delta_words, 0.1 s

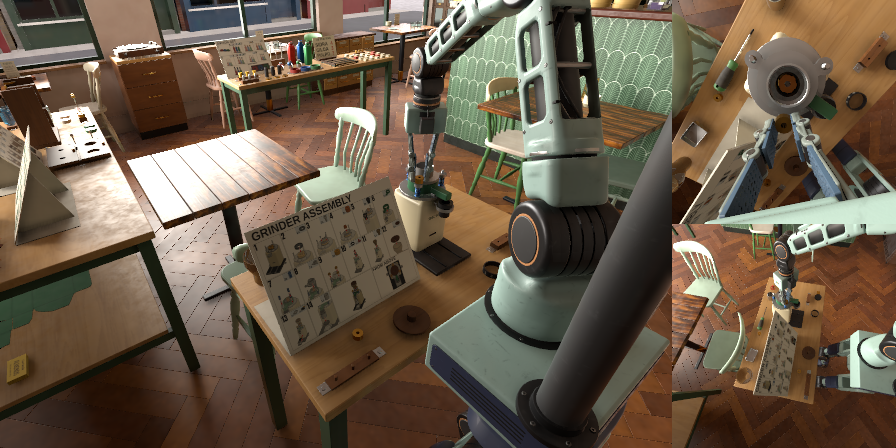R 210 466 910, 1 100 -1, 100 -1 -8, 23. Base. Camera 734, -2 57 82, 100 3 0

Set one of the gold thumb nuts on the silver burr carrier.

R right 0 cw 22 close 9 B500500500
